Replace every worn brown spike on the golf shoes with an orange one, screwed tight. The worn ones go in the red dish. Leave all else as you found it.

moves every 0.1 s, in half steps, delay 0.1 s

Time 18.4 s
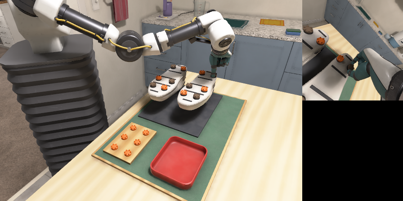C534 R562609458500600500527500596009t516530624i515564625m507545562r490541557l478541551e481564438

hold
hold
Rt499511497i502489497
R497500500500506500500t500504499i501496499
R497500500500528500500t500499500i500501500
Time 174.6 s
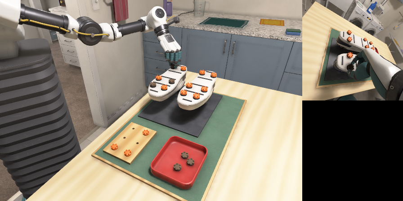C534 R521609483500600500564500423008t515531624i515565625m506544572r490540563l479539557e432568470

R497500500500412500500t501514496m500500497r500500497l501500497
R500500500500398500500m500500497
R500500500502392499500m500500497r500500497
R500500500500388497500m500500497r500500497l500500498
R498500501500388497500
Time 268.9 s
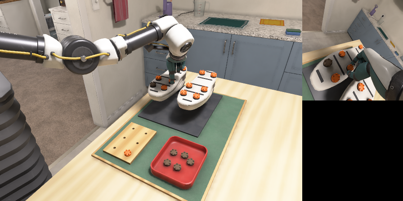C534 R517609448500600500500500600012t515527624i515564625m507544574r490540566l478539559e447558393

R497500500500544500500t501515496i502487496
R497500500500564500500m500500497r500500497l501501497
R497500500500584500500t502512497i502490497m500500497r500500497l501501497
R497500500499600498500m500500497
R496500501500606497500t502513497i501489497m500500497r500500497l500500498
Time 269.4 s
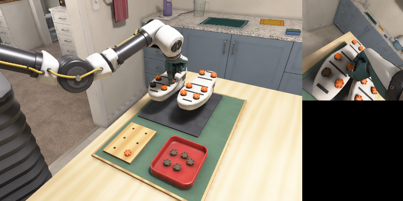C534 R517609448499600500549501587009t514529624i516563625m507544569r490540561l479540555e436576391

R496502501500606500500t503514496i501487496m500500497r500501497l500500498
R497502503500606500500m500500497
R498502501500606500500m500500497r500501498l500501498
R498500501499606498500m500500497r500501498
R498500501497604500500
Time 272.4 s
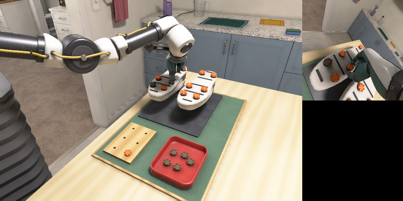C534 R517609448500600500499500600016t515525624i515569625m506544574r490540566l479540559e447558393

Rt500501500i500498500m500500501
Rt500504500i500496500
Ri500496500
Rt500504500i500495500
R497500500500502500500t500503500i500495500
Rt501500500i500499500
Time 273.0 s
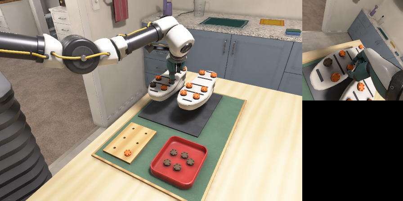C534 R517609448500600500500500600011t515528624i515565626m506544574r490540566l478539559e447558393

R497500500500502500500t501508498i501492497m500500498r500500499l501500499
R497502500500516500500t502516495i503484494m500500497r500500497l501500497
R497502500500538500500t502521493i503480492
R496500501500556500500i503481493m500500497r500500497
R496500501500576500500m500500497r500500497l501501498
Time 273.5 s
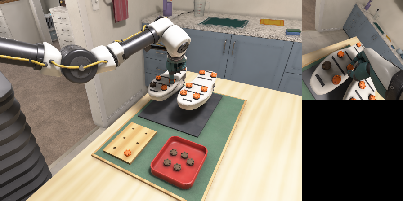C534 R517609448500600500522500597008t514530624i515563625m506544571r490540563l479539556e443568391

R496500501500592500500m500500497l501501498
R496500501500604500500m500500497r500500497l500501498
R497500503500610500500
R498500501499612498500m500500497r500501497l500500498
R498500501499608498500
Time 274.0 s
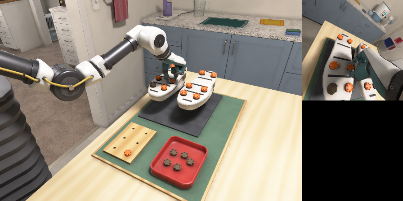C534 R517609448499600500589500545008t514530624i516563625m506544567r490540559l479540554e429580396

R497500503499598498500t504520494m500500497r500501498l500501498
R498500501499584498500
R498500501497570500500t507520494m500501498r499501498
R497500500498562501500
R497500500500554500500
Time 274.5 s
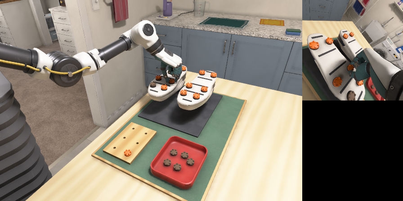C534 R517609448500600500597500477008t510530624i516563625m507545564r490542556l478541552e428571407

R497500500500546500500
R497498500500530500500t510520494i502482494m500500499r500501499l500501499
Rt512520494
hold
Rt515520493r500501500
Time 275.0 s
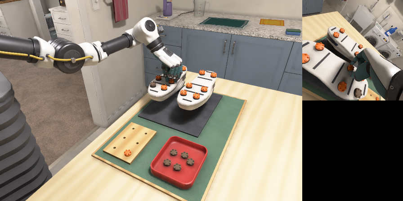C534 R517609448500600500590500457008t509530623i517562625m507545563r490543556l478542551e430565411

hold
Rt509512497i501490497
Rt500501500i500499500r500499500
Rt500498500i500502500
Rt500496500i500504500
R496496498t502494500i499505500m500499502r500499502l500499501
R497490500t505495501i499506500m500499507r500499504l500499503
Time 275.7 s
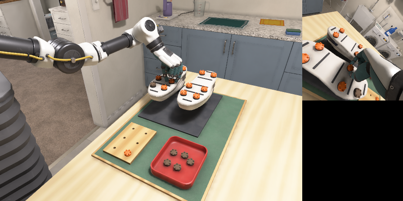C534 R517609448500600500590500456014t508526624i517566625m507545563r490542556l478542551e430565411

R496478501500506500500t505497501i499503500m500498507r500499507l501498506
R492464499500518500500t504499501i499501500m500499507r500499506l501499504
R476460494500534500500t502500500m500500505
R451466487500552500500t502501500m500501504r500499503l500500502
R429480482500562500500m500500502r500500502
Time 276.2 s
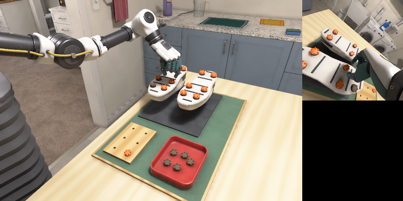C534 R513601446500600501578501438018t514523624i515570625m507543573r490540564l478540556e429562413

R422492481497568500500t501500500m500500501r500500502
R430504481498562501500l500500502
R446510484498552501500r500500501
R464514489498534501500
R479514494498516501500l501499501
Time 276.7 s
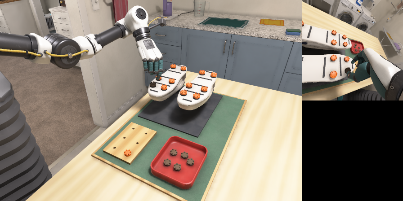C534 R498601442500600500541500409018t515524624i515570625m507543574r490540566l478540559e425563416

R492510499
hold
hold
hold
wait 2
R497508500502502499500
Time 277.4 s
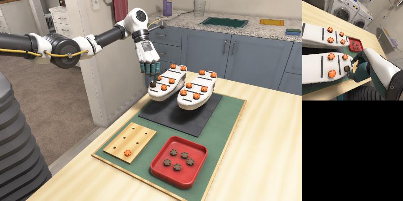C534 R498602442500600500540500408018t515524624i515570625m507543574r490540566l479539560e425563416

R496516498502504499500
R496528498500506500500
R497532500500506500500
R497526500500506500500
R497516500
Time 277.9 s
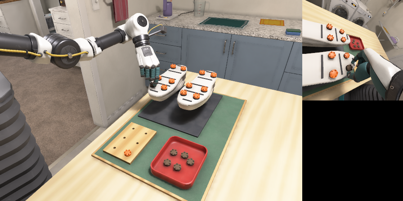C534 R497608442500600500535500406018t515524624i515570625m507543574r490540566l479539560e425563416

hold
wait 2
Rt500505500i500495500
hold
Rt500505500i500495500
Rt500505500i500495500
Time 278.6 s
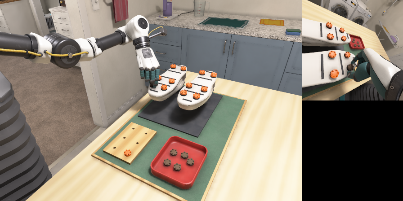C534 R497609442500600500535500406012t515528624i515566625m507543574r490540566l479539560e426563416

Ri500499500
Rt500503499i500496499
Rt501512496i502487496m500500498r500500498l500500498
Rt502520493i503479492m500500497r500500497
R497502500500492500500t502522492i504477491m500500497l501500497
R497500500500476500500m500500497r500500497
R498500501500460500500i504478492m500500497r500500497l501501497
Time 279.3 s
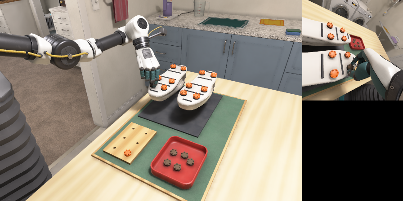C534 R497609442499600500541500409008t516531624i515563625m507543570r490540563l479539557e424566415

R500500500499448498500m500500497r500500497
R500500500500444497500t499521493m500500497r500500497l500500498
R500500500502442499500m500500497r500500497l500500498
R501502502502440499500
R501502502500440500500t497521493m500500497r500501498l500501498
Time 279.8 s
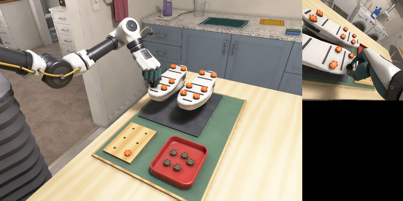C534 R497609442500600500578500437008t518531624i515564625m507544566r490540559l479540553e416580409

R501500502499454498500
R498500501499476498500
Rt503522493m500501499r499501499l500501499
R497502500
hold
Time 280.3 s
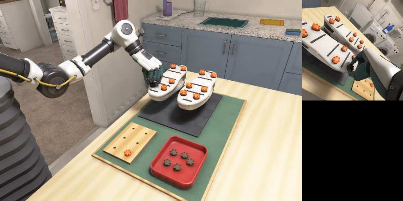C534 R497609442500600500589500455008t513531624i516563625m507545563r490542556l478542551e414584406

Rr500501499
hold
hold
R499504498
Rt505522493r500501499
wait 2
R497502500501470502500t504520493i502481493
R498502501501440502500t504518494i502482494
R498504501500414500500t503517495i502483495
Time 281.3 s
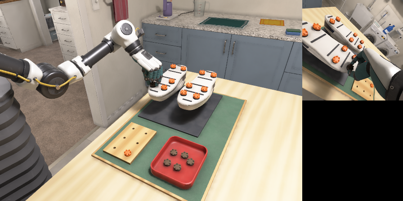C534 R497609442500600500594500467008t515530624i515563625m507545563r490543556l478542551e413587403

R498502501500404500500t502516495i502484495
R498502501502396499500t502515495i503485495
R498504501502396499500
R497502500500394500500
R496502501500394500500t502514496i502486496
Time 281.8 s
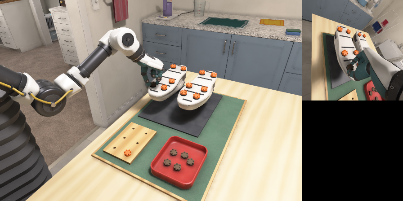C534 R498609442500600500587500549009t515530624i516563625m507545563r490543556l478542551e417593389

R497502503501396502500
R496502501501396502500
R496502501501394502500
R496502501501394502500t501513496
R496502501501396502500
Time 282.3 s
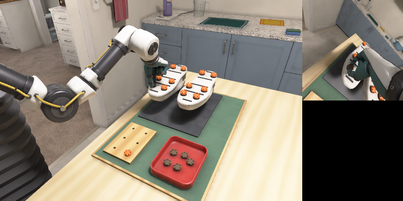C534 R498609442500600500515500599009t515531624i515564626m507545563r490543556l478542551e434585380

R496502501500396500500
R497502500500406500500
R497502500500422500500
R497502500500452500500
hold
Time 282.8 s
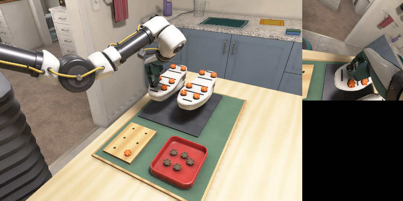C534 R498609442500600500441500581009t515530624i516564626m507545563r490543556l478542551e444564392

hold
hold
Rt502508498i501492498
R497502500500506500500t500501500i500499500
R497502500500528500500t500498500i500502500
R497502500500554500500t500496500i500504500
